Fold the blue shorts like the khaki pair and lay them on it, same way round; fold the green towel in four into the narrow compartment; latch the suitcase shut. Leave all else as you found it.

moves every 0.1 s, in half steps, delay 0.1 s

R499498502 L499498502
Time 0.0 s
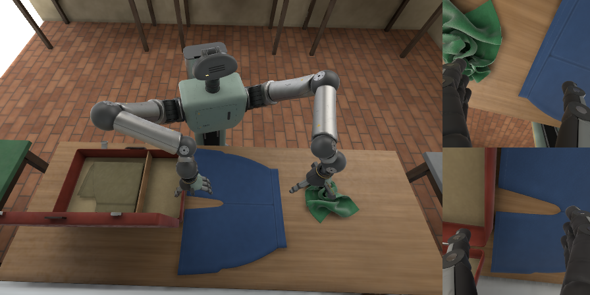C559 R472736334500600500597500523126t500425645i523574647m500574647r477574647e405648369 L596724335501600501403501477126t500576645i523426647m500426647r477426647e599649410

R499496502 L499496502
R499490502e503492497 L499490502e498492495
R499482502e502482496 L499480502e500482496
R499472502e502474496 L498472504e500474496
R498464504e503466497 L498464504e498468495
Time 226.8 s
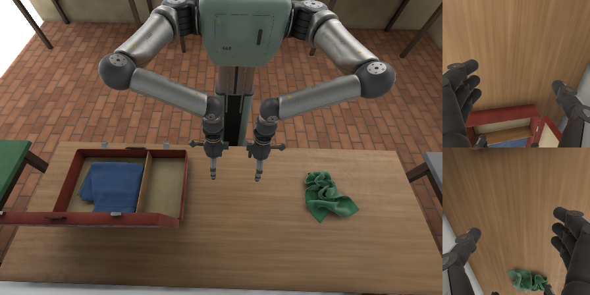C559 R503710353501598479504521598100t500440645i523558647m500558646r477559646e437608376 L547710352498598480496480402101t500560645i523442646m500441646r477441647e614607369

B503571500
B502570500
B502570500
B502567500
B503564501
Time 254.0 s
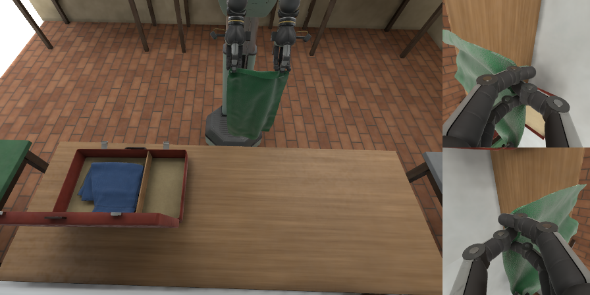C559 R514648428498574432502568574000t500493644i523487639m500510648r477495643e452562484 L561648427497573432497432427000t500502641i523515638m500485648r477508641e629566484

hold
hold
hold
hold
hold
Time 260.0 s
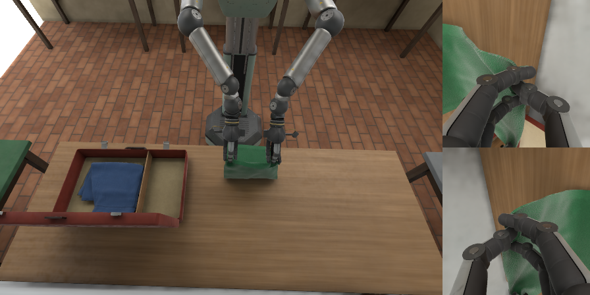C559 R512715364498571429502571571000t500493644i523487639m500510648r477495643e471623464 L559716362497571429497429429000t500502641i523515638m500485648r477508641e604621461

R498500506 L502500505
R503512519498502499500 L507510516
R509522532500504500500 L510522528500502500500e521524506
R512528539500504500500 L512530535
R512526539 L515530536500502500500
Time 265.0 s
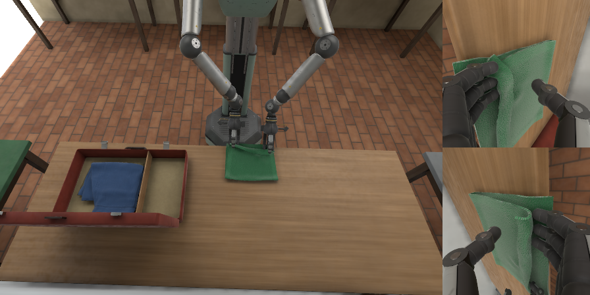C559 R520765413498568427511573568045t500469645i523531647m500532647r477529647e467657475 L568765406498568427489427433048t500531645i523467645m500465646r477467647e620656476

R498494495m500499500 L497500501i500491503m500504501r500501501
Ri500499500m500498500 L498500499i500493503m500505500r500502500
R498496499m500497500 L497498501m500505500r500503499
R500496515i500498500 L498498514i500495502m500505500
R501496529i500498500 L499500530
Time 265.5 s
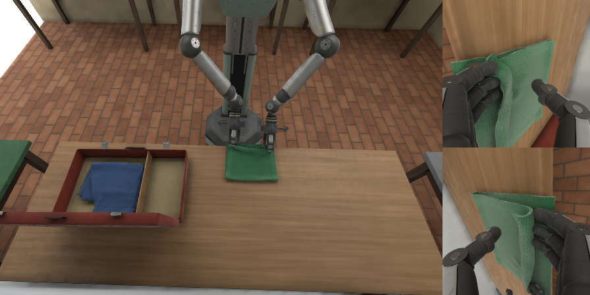C559 R520764413498568427511573568043t500469645i523531647m500530647r477529647e466656475 L568765406498568427489427433044t500531645i523467648m500470647r477470646e621655476

R500496537i500498500 L499500539i500496501m500504499r500501500
R499496539 L498498542r500501500
R499496539 L499498540i500496500
R502496538 L499500540
R503496536 L499498539i500497500
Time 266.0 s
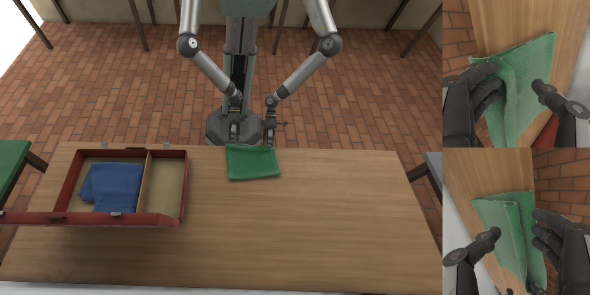C559 R520764423498568427511573568042t500469645i523530647m500529647r477529647e463656476 L568765416498568427489427433040t500531645i523467648m500473646r477471646e624655477

R501494535 L500494537502500501500i500499500m500500499e520508515
R499482528504500502500 L499482528506500500500i500502499m500499500e530502517
R499468519508498501500 L501468520508498501500i500505499m500498500
R498462510510498502500 L501458513510498502500m500498501
R498460506512498503500 L502458512510498502500
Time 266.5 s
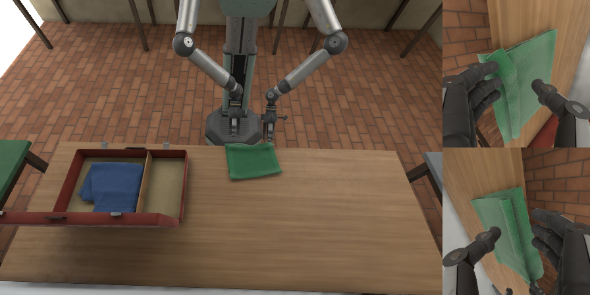C559 R520758429498572431510569571042t500469645i523529647m500529647r477529647e457655476 L569759423498572431490431428041t500531645i523469647m500472646r477471646e632653480

R497458503513498501500 L503458510511498500500
R496460500511498500500 L503460510513498501500i500501500
R496460498510498502500 L501458507512498503500
R497458497510498502500 L504458506510498502500
R495460496510498502500 L505458504511498500500
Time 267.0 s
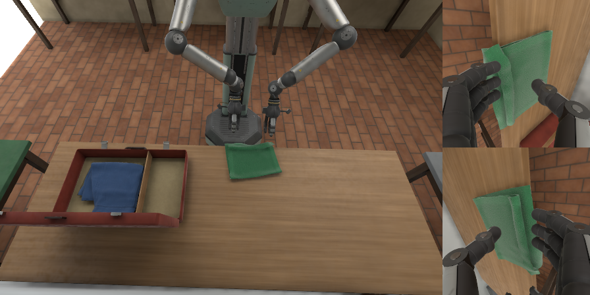C559 R519749429498578438507562578042t500469645i523529647m500529647r477529647e451653476 L569749424497578438493438422042t500531645i523471647m500471647r477471646e638649483

R496462494511498500500 L503460503511498500500
R495476496506500500500 L502474501506498500500
hold
hold
R499498502500500500500
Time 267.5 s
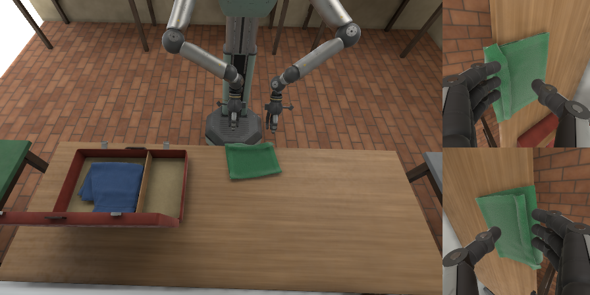C559 R519743428498582442506558582042t500469645i523529647m500529647r477529647e448652477 L570743425498582443494443418042t500531645i523471647m500471647r477471646e641647484

hold
hold
hold
B503499503
B509498510
R500500500 B518495520
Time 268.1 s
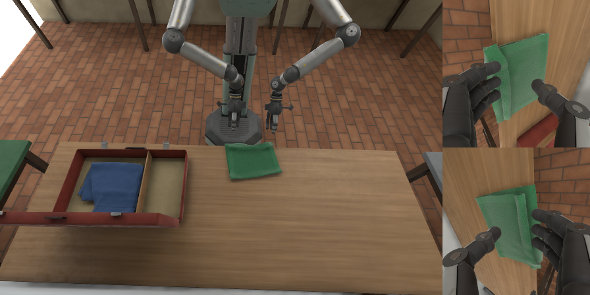C559 R520742427499582442505558582042t500469645i523529647m500529647r477529647e449652474 L571743424499582442495442419042t500531645i523471647m500471647r477471646e642647483

B527493530
L499502497 B536491538
B542490544
B547489550
B550489555
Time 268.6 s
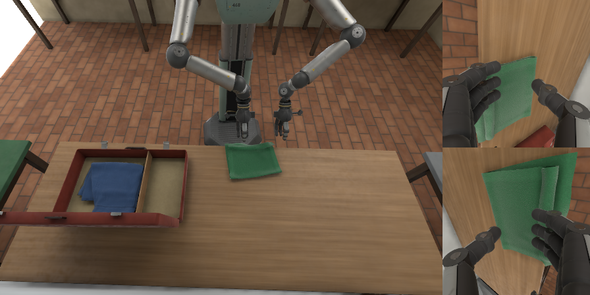C559 R536743406507582443493557582042t500469645i523529647m500529647r477529647e459652443 L587743411507582443507443418042t500531645i523471647m500471647r477471646e648647480

B551489556
B550489555
B549489553
B544490548
B540491543
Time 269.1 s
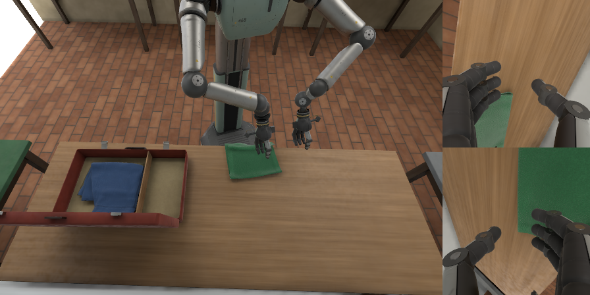C559 R563743383519582446477557579042t500469645i523529647m500529647r477529647e480652404 L612743398519582446523443421042t500531645i523471647m500471647r477471646e657647479

B531493534
B524494526
B515496517
hold
hold
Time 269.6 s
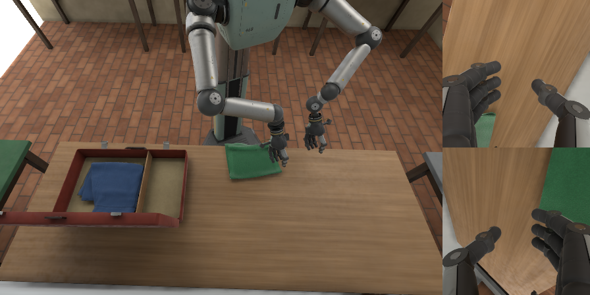C559 R576743375523582448470557576042t500469645i523529647m500529647r477529647e491652389 L623743395523582447530443424042t500531645i523471647m500471647r477471646e662647479

hold
hold
hold
hold
R477504510508504501500t500496500i500503500m500504500r500503500 L471504503509502504500t500504500i500496500m500496500r500496500
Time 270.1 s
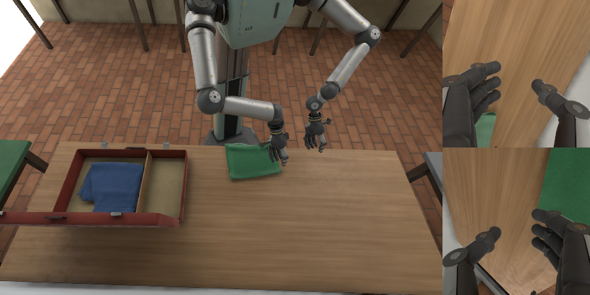C559 R575743375523582447470557576042t500469645i523529647m500529647r477529647e491652389 L623743395523582447530442424042t500531645i523471647m500471647r477471646e661647479

R452506523518510503500t500493500i500506500m500507500r500506500 L442506509517504505500t500507500i500494500m500493500r500494500
R439508529522512505500r500506500 L428506512521504506500
R439510527522510505500 L429508510521504506500m500496500
R440510525521510506500 L432510509521504506500
R441510523521512506500 L434510508521504506500i500499500
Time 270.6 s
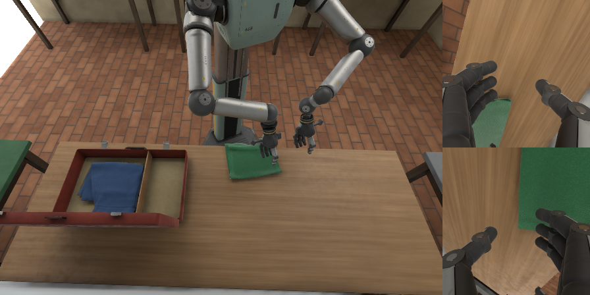C559 R561746382515591462476541588055t500463645i523535647m500535647r477535647e481654389 L606746397516591462530459414055t500537645i523465647m500465647r477465646e652653468

R443510522522512505500 L435510506521506506500
R444510520522512505500 L435512506521506506500
R442512522521512506500 L432512507521504506500
R443512522519510506500 L432510507521504506500
R444512520522510505500 L433512505521504506500
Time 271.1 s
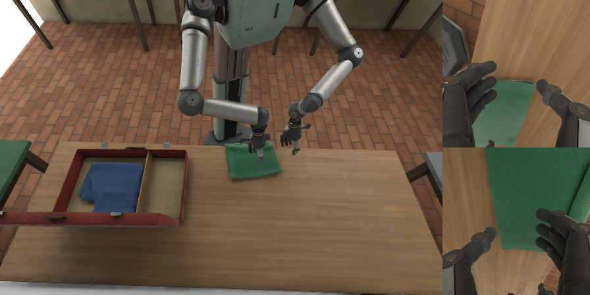C559 R545749388507598479484522596055t500463645i523535647m500536647r477535647e471654390 L588749399508598480527478406055t500537645i523465647m500465647r477465646e638657456

R440512519522512505500 L435514506521506506500
R441514517522512505500 L435514506521506506500
R442514515522510505500 L436514504521504506500e432492455
R441514513521510506500 L434516503521504506500e426484453
R445514512519510506500 L439514501519504506500e428484460
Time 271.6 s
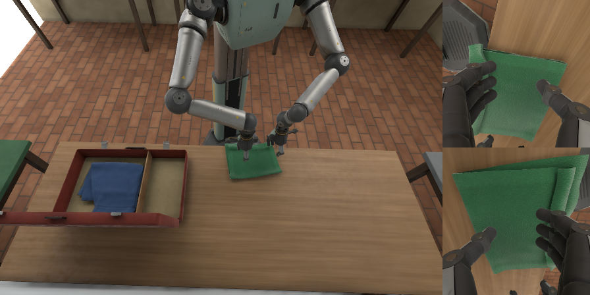C559 R531753391502600497493503600055t500463645i523535647m500536647r477535647e462654392 L572754399502600498524497403055t500537645i523465647m500465647r477465646e624658448

R467508508512506503500 L462508502511504505500e453490477
R490502504
R503498503
hold
hold
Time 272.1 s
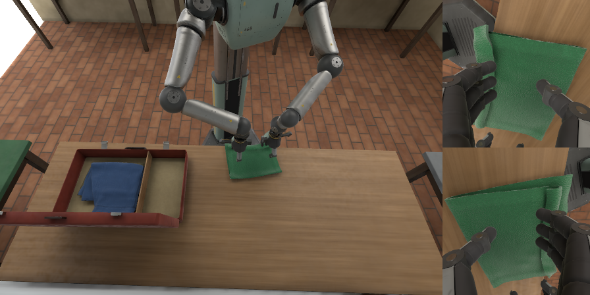C559 R525755393500600504496496600055t500463645i523535647m500536647r477535647e457653393 L565755399500600504522504403055t500537645i523465647m500465647r477465646e615656442

hold
R499512502 L498514499
R498528504 L499528497
R500534504 L499534497
R503532503 L501532498
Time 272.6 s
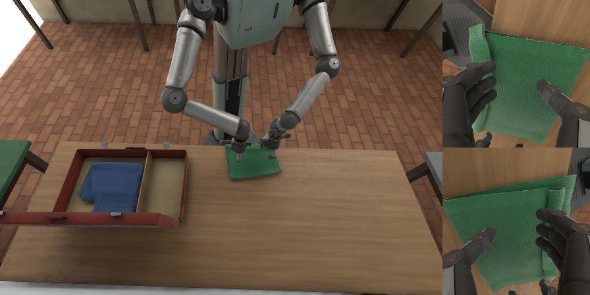C559 R525760393500600504496496600055t500463645i523535647m500536647r477535647e458655394 L565760398500600505522504403055t500537645i523465647m500465647r477465646e612657442

R502532505 L500534500500500500500
R500530504 L501532498
R500524504 L501522498
R500514504 L499512502
R501508503500502500500 L500510504
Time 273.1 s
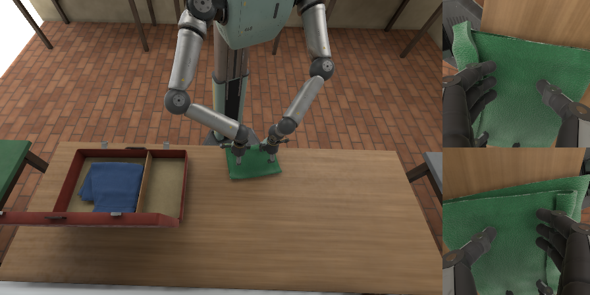C559 R525767393500600504496496600055t500463645i523535647m500536647r477535647e460659395 L564768397500600505522505403055t500537645i523465647m500465647r477465646e607660443

R501508503 L503510503
R501508503 L503508503
R501508503 L501508503
hold
hold
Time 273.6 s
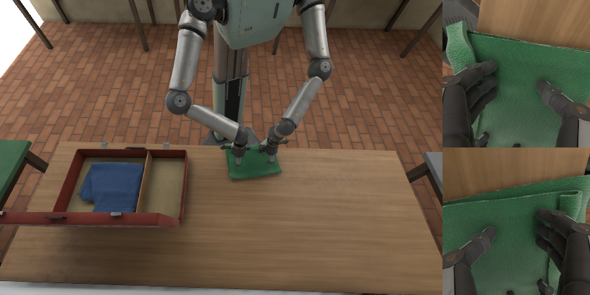C559 R525770393500600504497496600055t500463645i523535647m500536647r477535647e461660396 L565770398500600505522504403055t500537644i523465647m500465647r477465646e606661443

Lt500500501
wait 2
R501502503502500501500 L501502503502500501500
R501504503504500500500t500498501i500502500m500502500r500502500 L501504503504500500500t500502500i500498499m500498499r500498500
Rt500497501i500503500m500503500r500503500 L500504504t500504500i500496499m500497499r500497500
R500502504m500502500r500502500 L500504506t500503500i500498500m500498500r500498500
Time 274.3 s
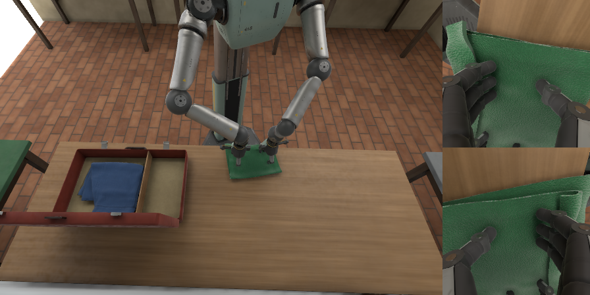C559 R525770393500600506497494600056t500463645i523536647m500536647r477536646e461660396 L565770398500600506522506403055t500537645i523464646m500464646r477464646e605661443

R501502507t500493500i500505500m500504500r500504500 L499504508t500507500i500496500m500496500r500496500
R501502509t500496500i500501500m500501500r500501500 L501502509t500505501i500499501m500499501r500497501
Rt500492500i500504500m500504500r500504500 L501502509t500508500i500496500m500496500r500494500
R500502506t500495500i500502500m500501500r500502500 Lt500506500i500499500m500499500r500496500
R501502507500498500500t500491500i500506500m500505500r500505500 L500504506t500509500i500496500m500495500r500493500
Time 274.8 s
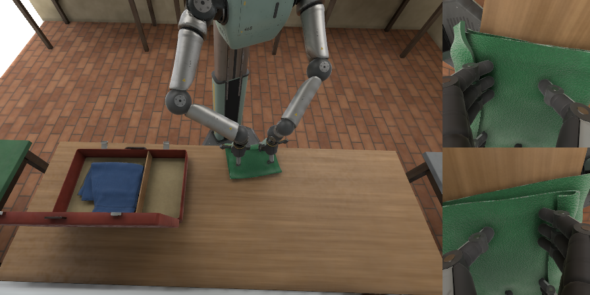C559 R525770394501600506497494600064t500458645i523540647m500540647r477540646e461660396 L564770399501600506522505403064t500542645i523460646m500460646r477459646e606661443

R501502507t500494500i500502500m500502500r500502500 L499504508t500507500i500498500m500498500r500496500
R500502506500500500500t500491500i500505500m500505500r500505500 L501502509t500510500i500495500m500495500r500493500
R500502504t500493500i500502500m500502500r500502500 L501502507499500502500t500508500i500498500m500497500r500496500
R500502504t500490500i500506500m500505500r500505500 L500502506t500510500i500495500m500494500r500493500
R500502506t500493500i500503500m500502500r500502500 L500502506i500497500m500497500r500496500
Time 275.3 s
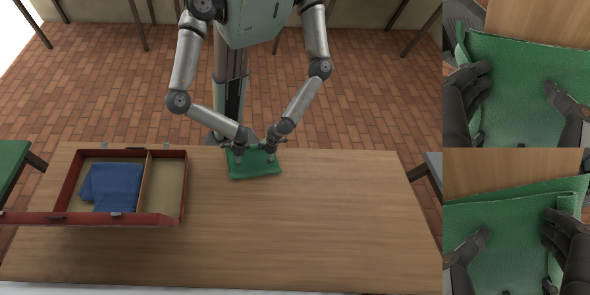C559 R525770395501600505497495600072t500453645i523543647m500543647r477543646e460660396 L564770400500600505522505403073t500547644i523457646m500457646r477454647e607662444

R500502506t500490500i500505500m500505500r500505500 L501502507t500511500i500494500m500493500r500493500
R500502504t500492500i500503500m500503500r500503500 L501502507t500508500i500497500m500496500r500498500
R500502504t500490500i500506500m500506500r500506500 Lt500511500i500493500m500493500r500495500
R500502504t500493500i500502500m500503500r500502500 L500502504t500508500i500497500m500498500r500499500
R500502504t500491499i500505500m500505500r500505500 L500502506t500510499i500494500m500496500r500496500
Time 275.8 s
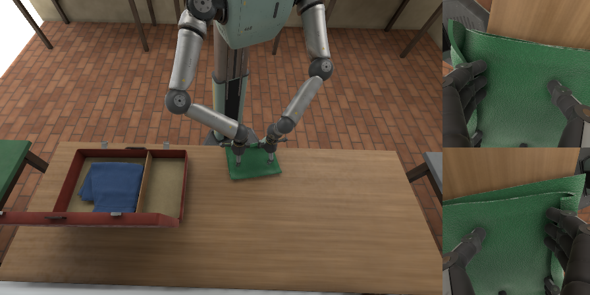C559 R525770397501600505497495600086t500445645i523549647m500549647r477549647e460661397 L564770401500600505522505403089t500556645i523450647m500449647r477448647e608662444

R500502504t500494499i500502500m500502500r500502500 L501502507t500506499i500498500m500499500r500499500
R500502504499500502500t500491499i500505500m500505500r500505500 L501502507t500508499i500495500m500495500r500497500
R500502504t500495500i500501500m500502500r500501500e507496494 L501502507t500505500i500498500m500498500r500499500
R500502506t500493499i500505500m500505500r500504500 L501502507t500507499i500495500m500495500r500496500
Rt500496500i500503500m500502500r500502500 L501502507t500504500i500498500m500498500r500499500
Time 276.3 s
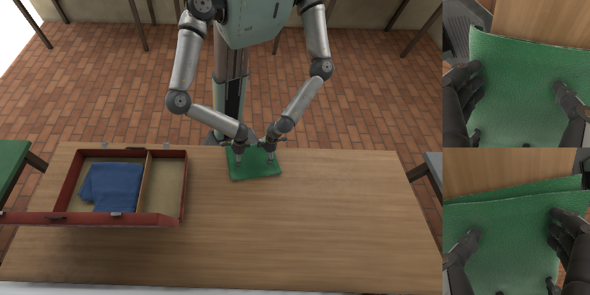C559 R525770398500600504497496600094t500441645i523552647m500552647r477552647e461660396 L564770402500600505522505403097t500561645i523446647m500446647r477446647e609662445

R500500504t500494499i500507499m500505499r500505500 Lt500506499i500495500m500495500r500496500
R500500506t500496499i500504499m500502499r500502500 L502502505t500503500i500498500m500498500r500498500
Rt500494499i500505500m500505500r500505500 L501502507500500500500t500505499i500495500m500495500r500495500
R500502506t500497500i500501500m500501500r500502500 L501502507t500503500i500499500m500498500r500498500
R500500506500500500500t500494499i500503500m500504500r500505500 L501502507t500505499i500496500m500495500r500495500
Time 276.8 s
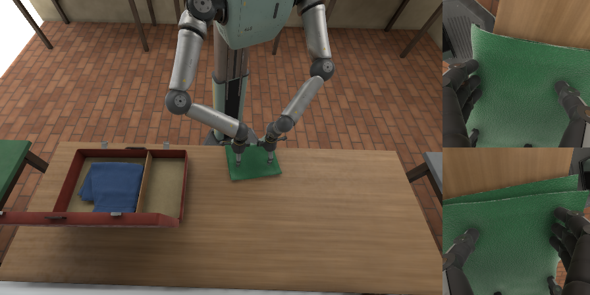C559 R525770399500600504497496600103t500437644i523559647m500558647r477557647e461660396 L563770403500600504522504402106t500565644i523441647m500441647r477442647e610663445

R500500506t500497500i500499500m500501500r500502500 L501500507t500503500i500499500m500499500r500498500
R500500506t500494500i500504500m500504500r500505500 L501500507t500506500i500495500m500496500r500495500
R500500506500500500500t500491499i500507500m500507500r500507500 L500500506t500509499i500493500m500493500r500493500
R500498504496500500500t500490499i500510500m500510500r500510500 L500498506497498501500t500509499i500490500m500490500r500490500
R501496503493500501500t500490499i500511500m500509500r500510500 L500496504493500501500t500507500i500491500m500491500r500490500
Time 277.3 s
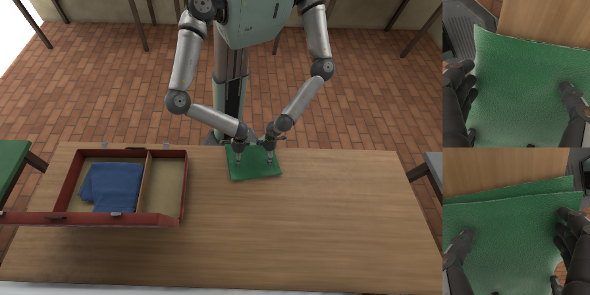C559 R525770400500600503497497600119t500428644i523566647m500565647r477565647e460661396 L563770404500600503522503403123t500573644i523433647m500433647r477433647e612663446

R501494503491500501500t500496501i500508500m500508500r500509500 L503494503491500501500t500502502i500493500m500493500
R500492504491500501500t500500502m500506500r500505500 L502494505491500501500t500498503
R499494513494500500500t500501502m500503500 L498494510494500500500t500498502m500499500
R499498519 L497496518t500499501
R500500522 L496498520t500501500
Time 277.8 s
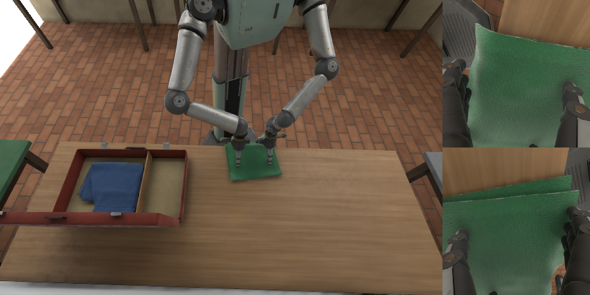C559 R524769402500600497497503600126t500424645i523574647m500574647r477574647e459661397 L563769406500600497522497402126t500575646i523426647m500426647r477426647e616664448

R501498520 L498500521
R501498520 L498500521
R501494518t500502500i500498500m500498500r500498500 L499496519t500498500i500502500m500501500r500502500
R500478515497500501500t500505500i500495500m500495500r500495500 L498478514497500501500t500494500i500505500m500505500r500505500
R501460509495500502500i500495500m500495500 L498458510496500500500
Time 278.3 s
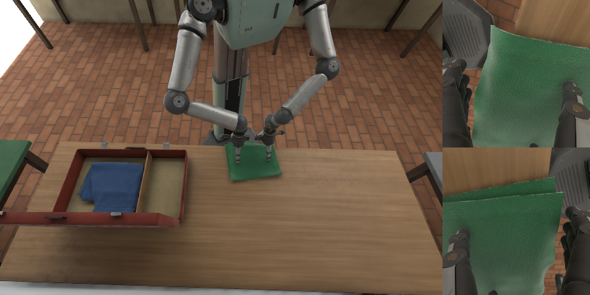C559 R524768406500600497497503600126t500425645i523572647m500573647r477573647e459662398 L562769410500600497522497402126t500575646i523427647m500427647r477427647e618664449

R501450507494500500500t500504500i500496500m500496500r500496500 L499448508494500500500t500497499i500504499m500504499r500503499
R501448507494500500500t500502501i500499500m500499500r500499500 L501450507494500500500i500499500m500499500r500498500
R501450507493500501500t500514504i500493502m500493502r500494502 L500450506494500500500t500492502i500504501m500504501r500504501
R502452505493500501500t500501500i500499500m500499500r500499500 L500452506494500500500t500501500i500501500m500501500r500501500
R500470504t500506502i500496501m500496501r500497501 L500470506t500497501i500502500m500502500r500502500
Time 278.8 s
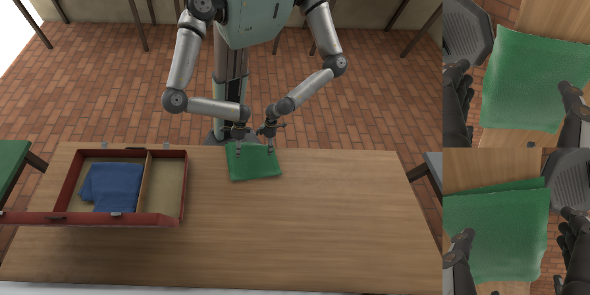C559 R524755407500600491497509600114t500434647i523566648m500566648r477566648e458658396 L562755411500600491522491403118t500568646i523432647m500432647r477432648e624661449

Rt500514502i500492501m500492501r500492501 Lt500486502i500507501m500507501r500506501
R499498502t500497498i500502499m500502499r500502499 Lt500501498i500500499m500499499r500499499
Rt500505500i500498500m500498500r500498500 Lt500498500i500502500m500502500r500501500
Rt500490496i500507498m500506498r500505498 Lt500508498i500496499m500496499r500497499
hold
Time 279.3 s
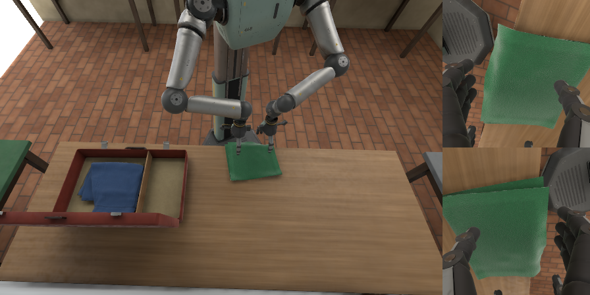C559 R524752407500599490497510599107t500438647i523563648m500563648r477564648e458657395 L562753412500600490522490403112t500565646i523435647m500435647r477434647e625659449

R503500503i500504499
R504500506 L502500505
Rr500501500
Rt500499500m500501500 L501498503
hold
hold
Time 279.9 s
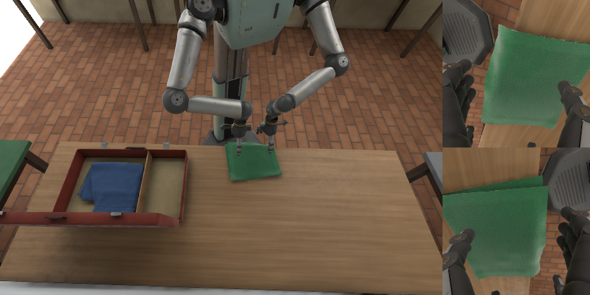C559 R525753408500599490497510599118t500431645i523567647m500567646r477567647e458657395 L562753412500600490522490403118t500569645i523433647m500433647r477433647e625660449

R507494492500492500500t500505500i500496500m500495500r500496500 L504498512492486503500t500496500i500503500m500503500r500503500
R514490482499484502500t500509500i500493500m500491500r500493500 L507496525487472505500t500493500i500507500m500507500r500506500
R516488476497480503500t500511500i500490500m500489500r500490500 L509496532484468507500t500490500i500510500m500510500r500509500
R517488479497480501500t500509500i500489500m500489500r500490500 L508496527484468507500t500490500i500511500m500511500r500510500
R515488480499480502500t500507500i500489500m500489500r500489500e518476482 L507498526486468507500i500511500m500511500r500511500
